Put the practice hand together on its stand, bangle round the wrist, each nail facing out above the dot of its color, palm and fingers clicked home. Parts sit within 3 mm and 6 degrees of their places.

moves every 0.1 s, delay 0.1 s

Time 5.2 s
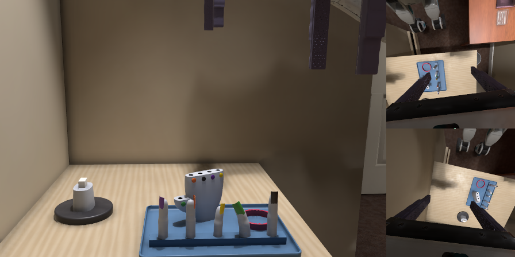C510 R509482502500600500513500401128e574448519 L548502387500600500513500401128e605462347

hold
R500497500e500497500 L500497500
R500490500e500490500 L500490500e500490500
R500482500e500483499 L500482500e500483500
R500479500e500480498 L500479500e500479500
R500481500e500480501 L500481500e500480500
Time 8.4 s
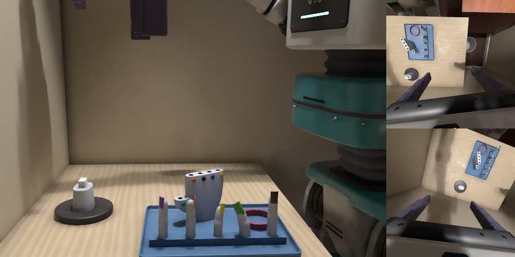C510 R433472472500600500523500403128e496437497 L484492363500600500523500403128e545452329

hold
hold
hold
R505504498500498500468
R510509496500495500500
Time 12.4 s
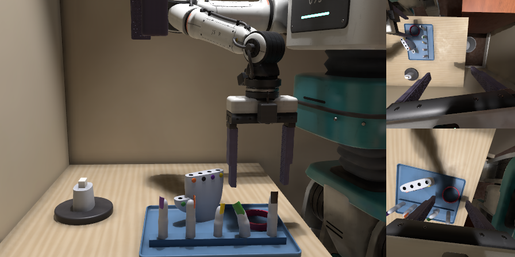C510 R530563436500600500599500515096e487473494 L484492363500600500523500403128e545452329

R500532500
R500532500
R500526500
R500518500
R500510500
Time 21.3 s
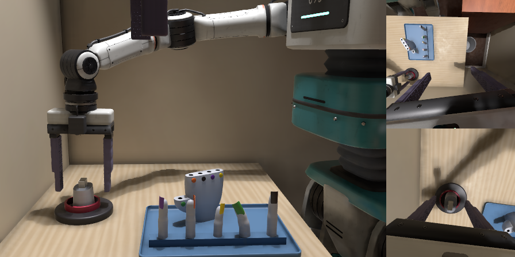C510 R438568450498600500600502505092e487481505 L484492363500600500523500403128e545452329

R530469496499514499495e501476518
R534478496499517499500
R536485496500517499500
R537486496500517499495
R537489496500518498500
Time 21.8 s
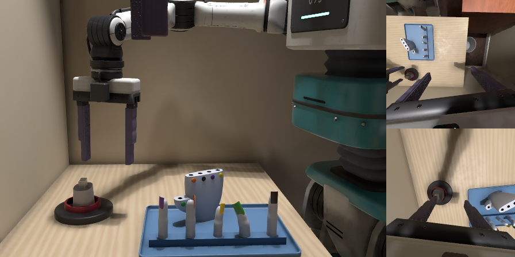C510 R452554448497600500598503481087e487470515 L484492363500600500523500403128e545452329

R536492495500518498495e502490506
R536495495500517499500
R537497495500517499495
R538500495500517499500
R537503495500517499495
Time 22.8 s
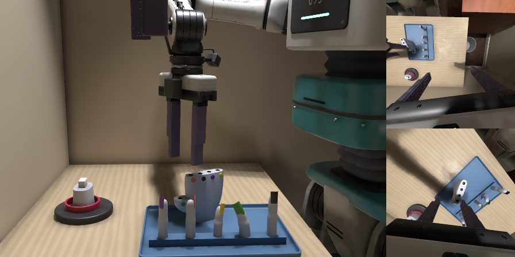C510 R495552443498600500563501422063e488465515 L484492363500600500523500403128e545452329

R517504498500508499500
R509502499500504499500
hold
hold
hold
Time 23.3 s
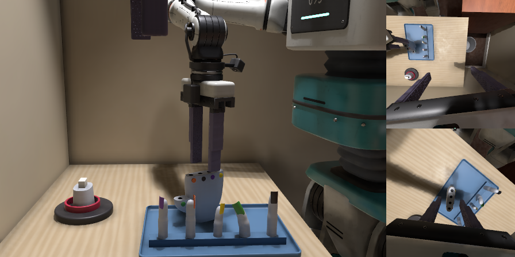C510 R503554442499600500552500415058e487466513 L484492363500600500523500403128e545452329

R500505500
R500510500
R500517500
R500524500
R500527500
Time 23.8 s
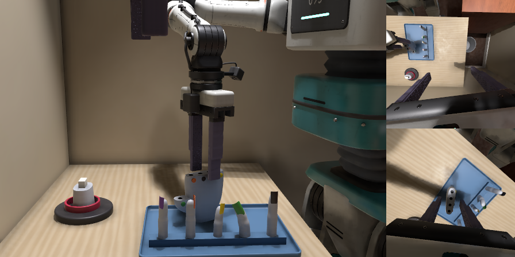C510 R503560442499600500552500415058e487469512 L484492363500600500523500403128e545452329

R500525500e499512496
R500519500e499507497
R500512500
R500506500
hold
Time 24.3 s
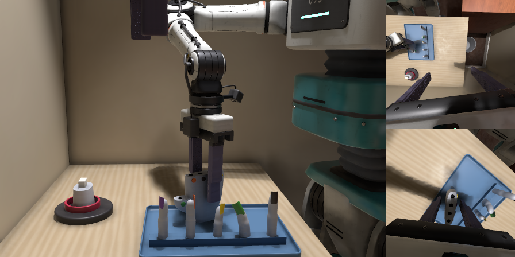C510 R503571442500600500552500415058e486475510 L484492363500600500523500403128e545452329

hold
R500499500500500500460
R500499500500500500460
R500500500500500500460
hold
R500500500500500500460
R500500500500500500465
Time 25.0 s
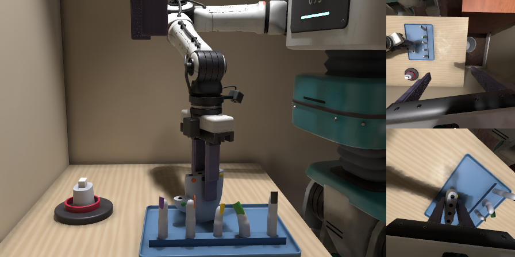C510 R503571442499600500552500415033e486475510 L484492363500600500523500403128e545452329

hold
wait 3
R500494500
R498486500
R491477501500496500500
R483472502500491500500
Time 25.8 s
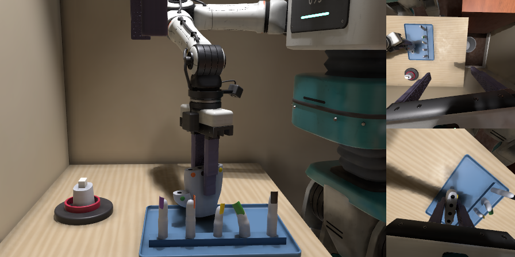C510 R502566442499600500553500415032e487474511 L484492363500600500523500403128e545452329

R473476503500487500500
R465483504500484500500
R462487504500482500500
R462488504500482500500e501494504
R463488503500482501500e501494503
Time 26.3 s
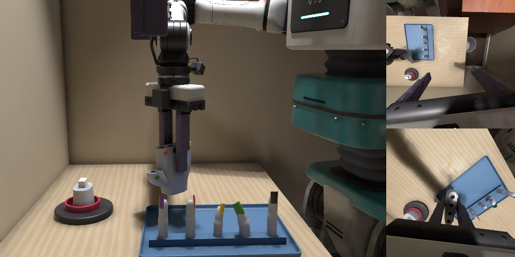C510 R487556444500600500572500431032e487469516 L484492363500600500523500403128e545452329

R462489504500482501500e501496502
R462491504500482501500e500499499
R461492504500482501500e499501496
R462495504500482501500e499502495
R461496504500482501500e499502493
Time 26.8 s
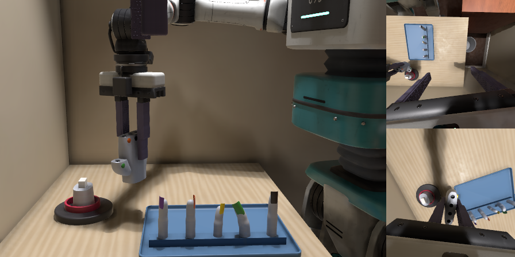C510 R466551446500600500592500460032e488467516 L484492363500600500523500403128e545452329

R461496504500481501500
R461497504500482501500
R464498504500483501500
R468498503500485501500
R477499502500489501500
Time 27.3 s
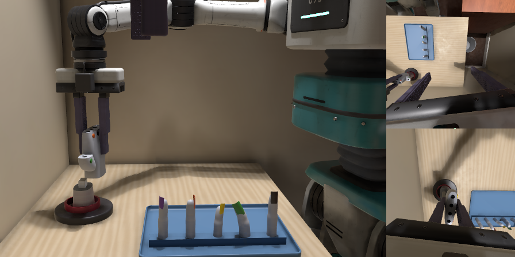C510 R445549448501600499600499493032e487470510 L484492363500600500523500403128e545452328

R487500501500494501500
R494499500500497501500
hold
hold
R500503500
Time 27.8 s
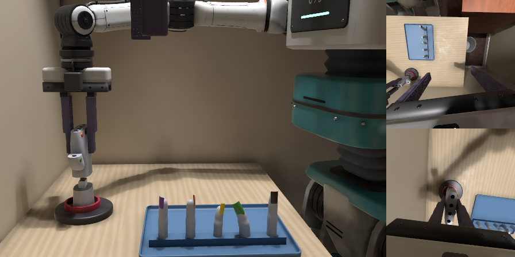C510 R438549449500600499600500505032e486472506 L484492363500600500523500403128e545452328

R499506500
R499506500
R500505500
R501505500
R500505500
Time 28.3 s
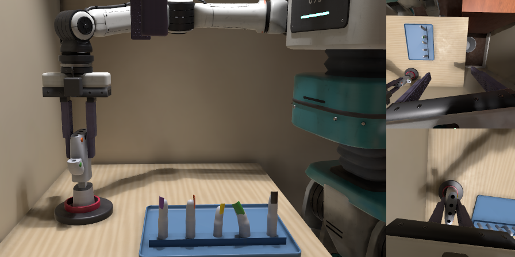C510 R438552449500600499600500505032e486473505 L484492363500600500523500403128e545452328

R500504500
R500504500
hold
hold
hold
R500502500
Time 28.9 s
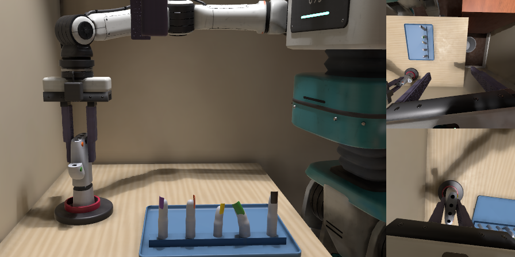C510 R438554449500600499600500505032e486474505 L484492363500600500523500403128e545452328

R500506500
R500508500
R500509500e500500499
R500510500
R500514500
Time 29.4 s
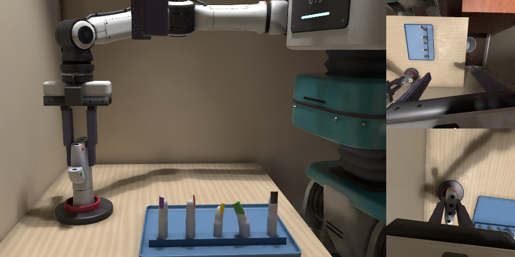C510 R438556449500600499600500505032e486475505 L485492363500600500523500403128e545452329

R500517500
R499519501
hold
hold
R500516501
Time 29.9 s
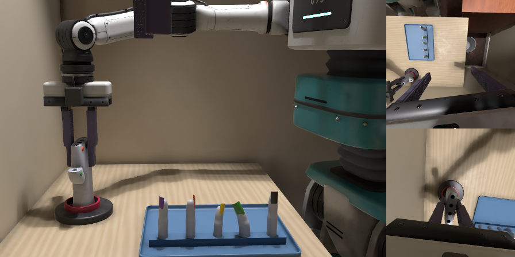C510 R438556448500600499600500505032e486475504 L485492363499600500523500403128e545452329

R500512501
R500508501
R499503500
R499499500
R499496500
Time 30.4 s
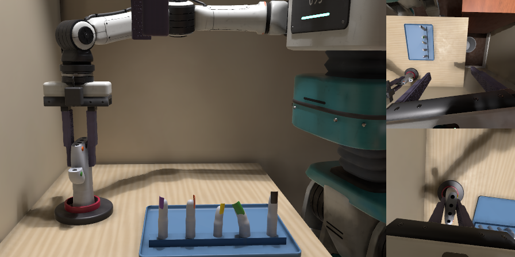C510 R438556448500600499600500505032e486475505 L484492363500600500523500403128e545452329

R499495500
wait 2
R500496500500500500540
R500496500500500500540
R500496500500500500540
R499496500500500500540
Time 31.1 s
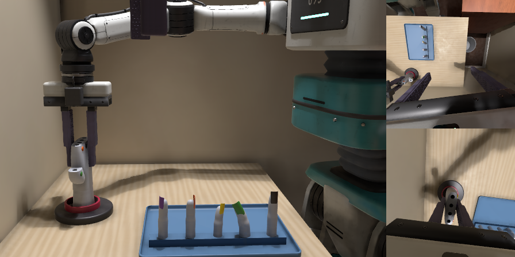C510 R438556449500600499600500505032e486475505 L484492363500600500523500403128e545452329

R501498501500500500540
R501502500500500499531
hold
R501501500
R501501501499500500500
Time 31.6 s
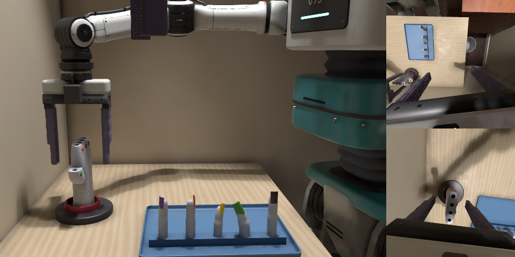C510 R437555448500600499600500505096e486475505 L484492363500600500523500403128e545452329

R500502501497500500500
R500506500494499499500
R500509501491498498500
R500511501487497497500
R500512501484497497500
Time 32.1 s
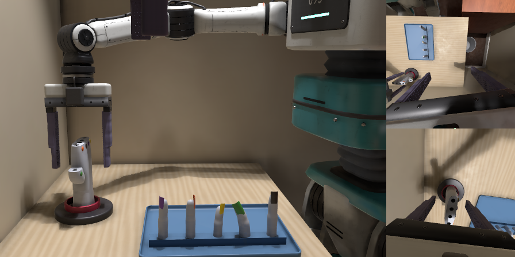C510 R438558449503599488600498507096e486477510 L484492363500600500523500403128e545452329

R500513502483497497500
R500512502483497498500
R499512502483497498500e507517519
R500512502483497498500
R499511502483498498500
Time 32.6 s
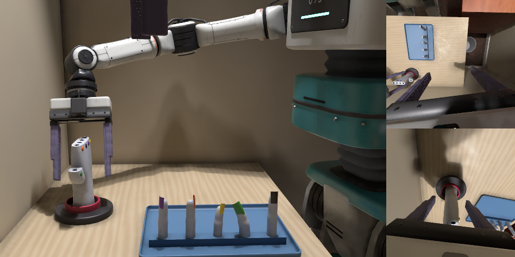C510 R437564450509591460599497513096e489487522 L484492363500600500523500403128e545452329

R499511502483498498500
R499511502483498498500
R500512501483498499500
R501512498485498500500
R501513495488498499500
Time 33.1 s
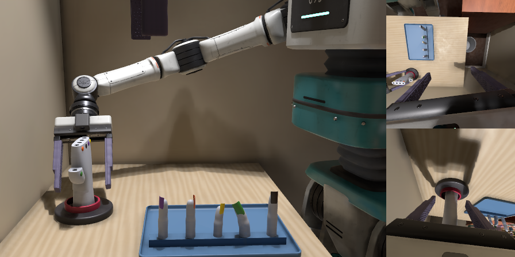C510 R437571451514571431598499519096e494500525 L484492363500600500523500403128e545452328

R501513492492499499500
R502512490
R502507493
R501503497
hold
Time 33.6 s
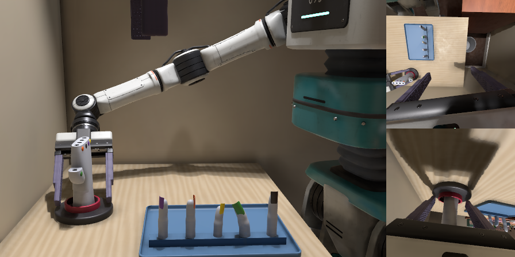C510 R438576447516564425598500521096e495507518 L484492363500600500523500403128e545452328

hold
hold
R500499500500500500478
hold
hold
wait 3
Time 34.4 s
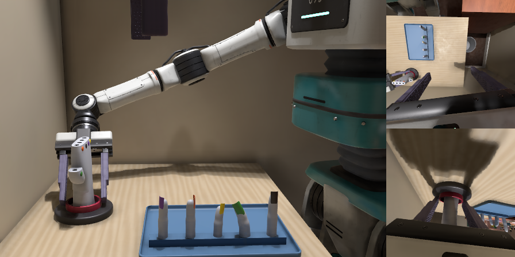C510 R438576447516564425598500520074e495507518 L484492363500600500523500403128e545452328

hold
hold
R500501500500500500517
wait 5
R499497502
R498493507
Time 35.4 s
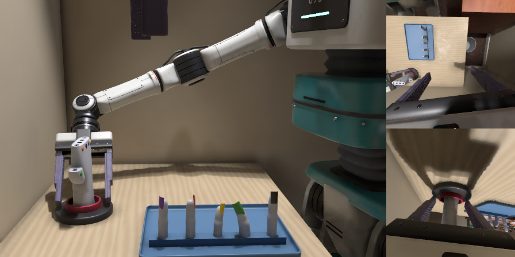C510 R438576447516564425598500521091e495507518 L484492363500600500523500403128e545452328

R498486510503500501500
R498479509509501501500
R499475507514502501500e495470521
R500474503517502502500
R501474500518502502500
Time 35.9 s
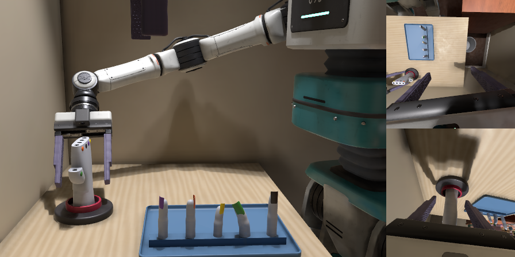C510 R437566451513576436598499518091e494498527 L484492363500600500523500403128e545452328

R501474499518502502500
R500474500518502502500
R500473500518503502500
R501473500518503502500
R501473500519503502500
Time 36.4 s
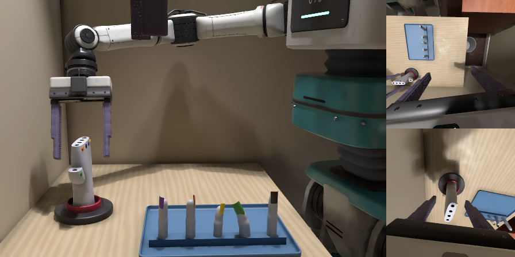C510 R437551451506593465599498512091e489481525 L484492363500600500523500403128e545452328

R503473499518504502500e495469475
R506474497517506502500
R513477495515509501500
R521483491511512501500
R528490488507515501500
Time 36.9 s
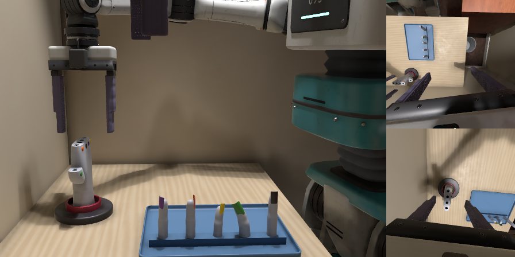C510 R442537449500600495600499499091e487466512 L484492363500600500523500403128e545452329

R532497487504518500500
R534500485501519499500
R535501484499518499500
R535502485499518499500e501493499
R535503485500519499500
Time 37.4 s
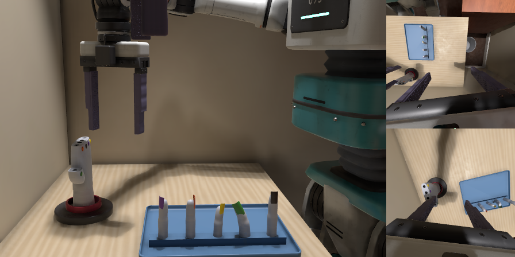C510 R460536441499600500594501466091e488462511 L484492363500600500523500403128e545452329

R534504485500519499500
R534506485500518499500
R534507485500518499460
R534508486500518500460
R533509486499519500460
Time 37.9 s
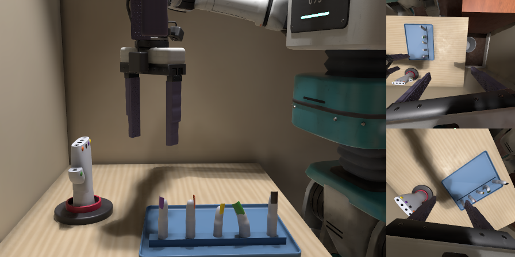C510 R477539434499600500578501437091e488459507 L484492363500600500523500403128e545452329

R533509485499519499500e500498486
R533510486500518499466e501497482
R534510485500518500500e501499481
R534510485500518500500e502499479
R533509485499518499500
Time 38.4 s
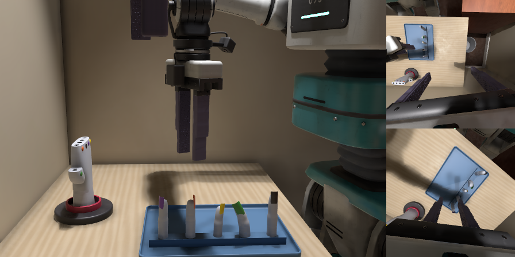C510 R498545425499600500548501412039e488458498 L484492363500600500523500403128e545452329

R533510486499519499500
R533510485500519500500
R532510486500518500500
R530511487499516499500
R522513491499512499500
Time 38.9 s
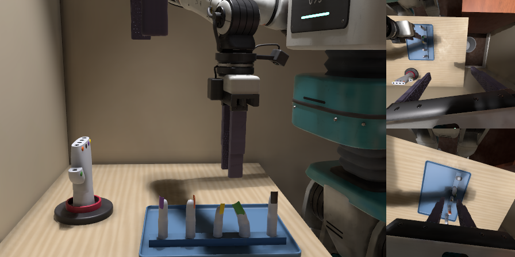C510 R515550418499600500518501402038e490459485 L484492363500600500523500403128e545452329

R512513495500507500500
R505510498
R501505499
R500501500
hold
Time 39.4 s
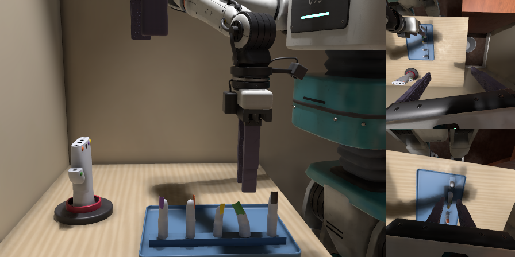C510 R521555415499600500506500400038e492462479 L484492363500600500523500403128e545452329

hold
R500506500
R500513501e500505497
R500523501500501499500e500509496
R501530500
R501534500
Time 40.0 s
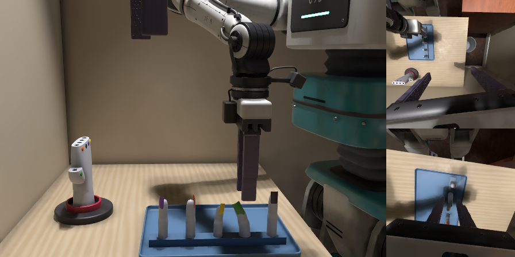C510 R521561415500600500505500400038e491464478 L484492363500600500523500403128e545452328

R500532500
R500525500
R500516500
R500507499
hold
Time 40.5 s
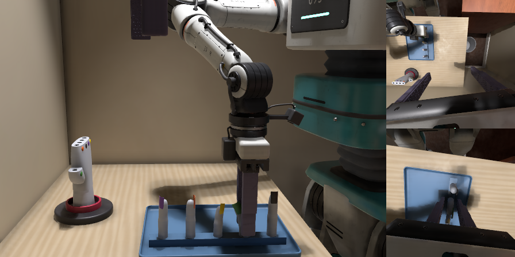C510 R521576415501600500505500400038e492474475 L484492363500600500523500403128e545452329

hold
R500500501500500500461
hold
hold
hold
hold
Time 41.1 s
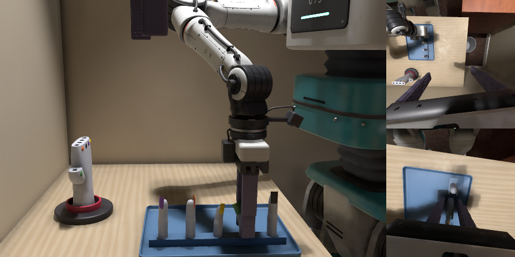C510 R521576415500600500505500400038e492474475 L484492363500600500523500403128e545452329

hold
hold
hold
R500494500
R500486500
R499473500
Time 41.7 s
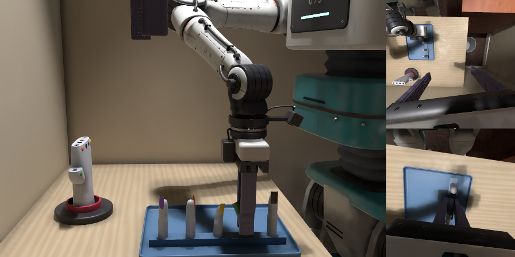C510 R521575415500600500505500400019e492474475 L484492363500600500523500403128e545452329

R497462500500498500500e499474508
R490457502500494500500
R481456505500489500500
R469463508501483500500
R460471509501477500500
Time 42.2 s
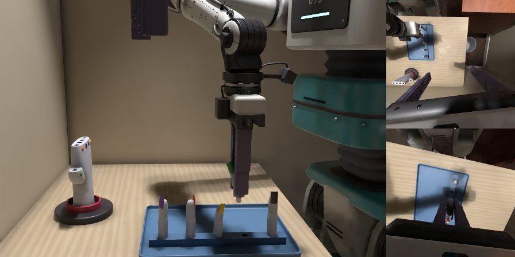C510 R517555416500600499514499401019e490461482 L484492363500600500523500403128e545452329

R455477510500475500500
R453480511500474500500
R452483511501473501500e498497517
R451486511501473501500e499498513
R450489511500473501500e499501511
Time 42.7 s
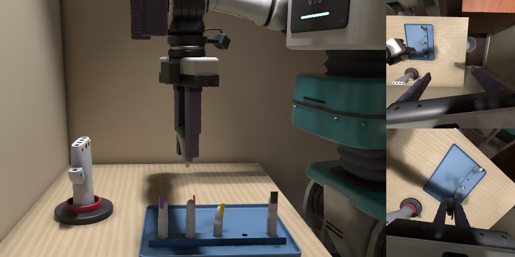C510 R492542422501600500558500419019e488459496 L484492363500600500523500403128e545452328

R450493511500473500500
R449496511500472501500
R449499512500472501500
R449502512500473501500
R450504511500474501500e499509489
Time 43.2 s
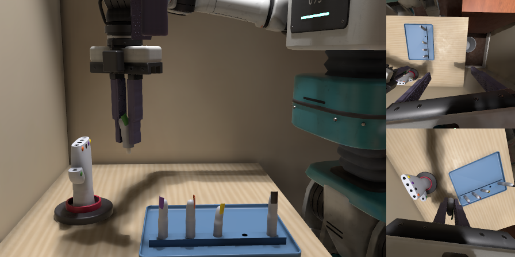C510 R464538428501600500591499459019e487463499 L484492363500600500523500403128e545452329

R454505510500475502500e500506487
R459505508500478502500
R470504505500484502500
R481502503500490501500
R491501502
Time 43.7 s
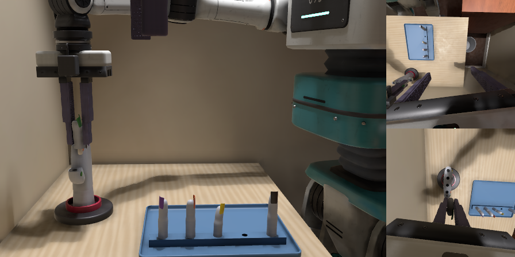C510 R441540434501600500600499500019e487468492 L484492363500600500523500403128e545452328

R498500500500499501500
hold
hold
R500505500
R500510500
